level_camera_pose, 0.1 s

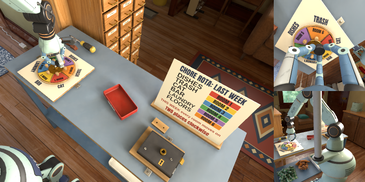R -307 635 572, 0 100 0, -37 0 -93, 26, tips 0 -21 146, 18 10 146, -18 11 147. Base. Camera 724, 7 83 56, 100 -8 0
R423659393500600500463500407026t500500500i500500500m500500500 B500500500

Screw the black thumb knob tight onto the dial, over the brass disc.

R416663397499600500477500403011t500515493i481489490m520488488
